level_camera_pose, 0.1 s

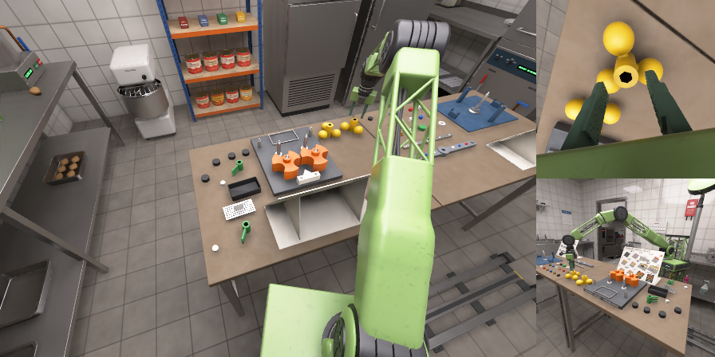R 466 680 1005, 0 100 0, 90 0 -45, 50. Base. Camera 772, 0 77 64, 100 0 0
R616670501500600500590500455050 B500500500

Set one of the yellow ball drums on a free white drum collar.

R616676501500600500590500455050
